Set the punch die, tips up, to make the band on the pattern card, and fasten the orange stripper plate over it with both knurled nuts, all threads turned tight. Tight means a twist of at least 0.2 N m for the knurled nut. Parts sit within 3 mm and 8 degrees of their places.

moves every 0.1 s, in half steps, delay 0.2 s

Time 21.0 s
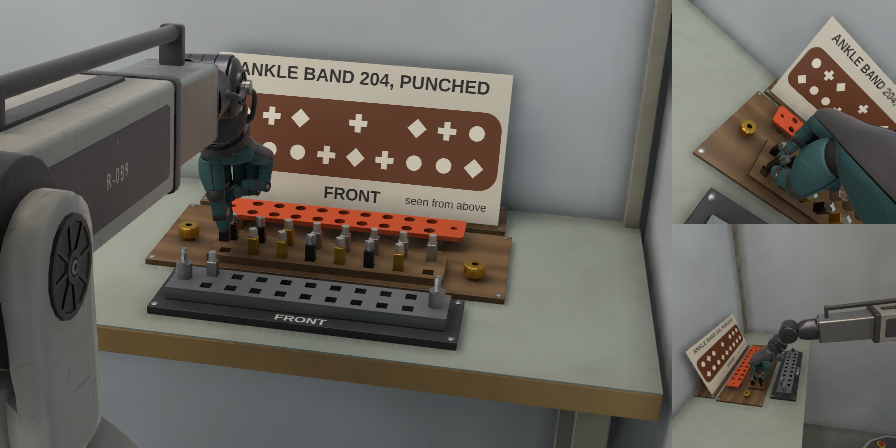C524 R470637560500600500520500598000t515539622i516562622m506534581r492529571l484530562e465587507

R522472413504504501500m500499496r500499496l500501499
R524496401504504501500m500499496r500500496l500501499
R521524425m501499496l500501499
R512550460i501489497m501499496r500500497l500501499
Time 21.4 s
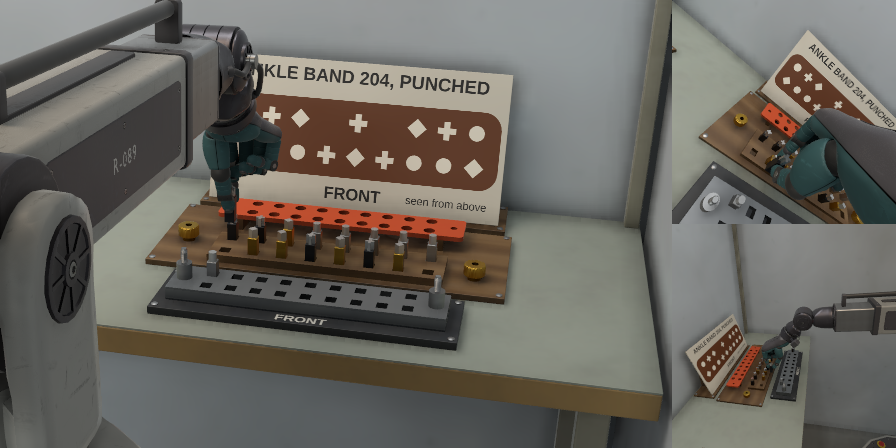C524 R474628546500600503522497598000t515540622i516562622m506533577r492528567l484530558e466577494

R506552485m500499496
R503542497
R502524500m500500497r499501498
hold
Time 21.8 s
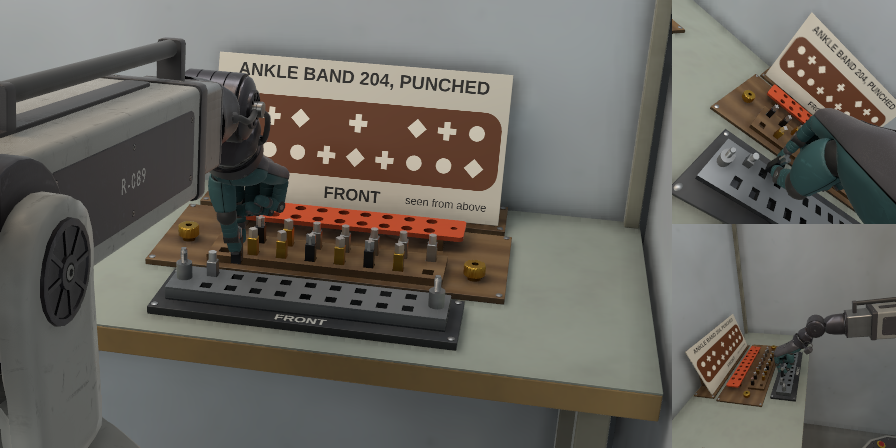C524 R476637537500600503522497597000t515540622i516562622m507532573r492528565l483531557e468584483

hold
hold
R502502499
R503508497
R503510497
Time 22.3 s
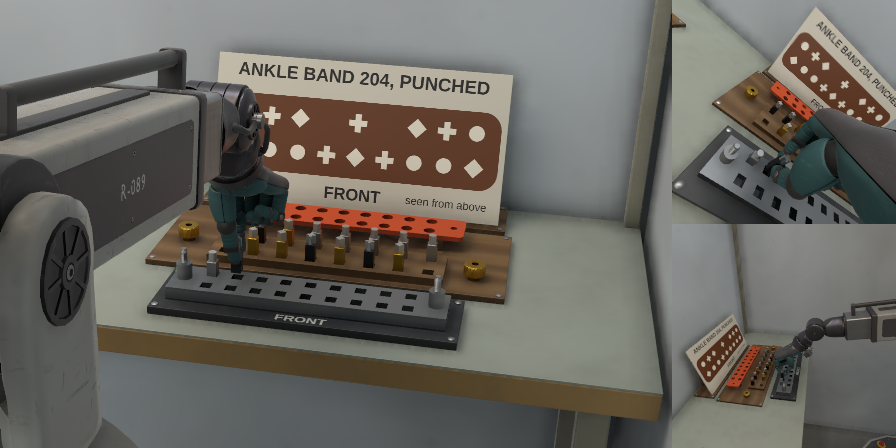C524 R476639537500600503522497597000t515540622i516562622m507533571r492529564l483531556e468586484

R502508499
R502508499
R502510499
R502510500
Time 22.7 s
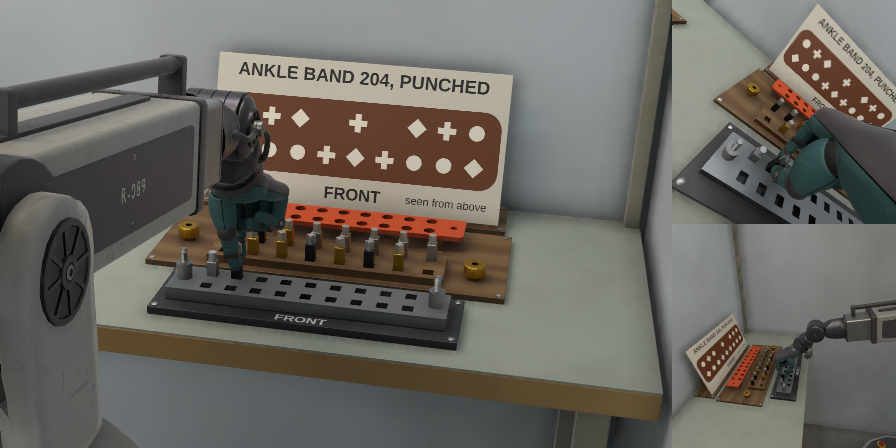C524 R476641537500600503522497597000t515540622i516562622m507533571r492529564l483531556e468588483

R502508500
R502506500
R504508501
hold
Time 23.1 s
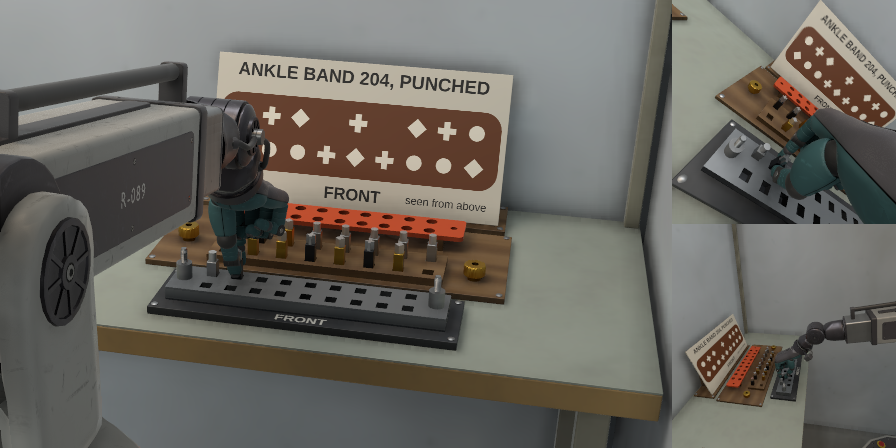C524 R476643537500600503522497597000t515540622i516562622m507533571r492529564l483531556e468590483

R502502499
hold
hold
R502500500m500500499
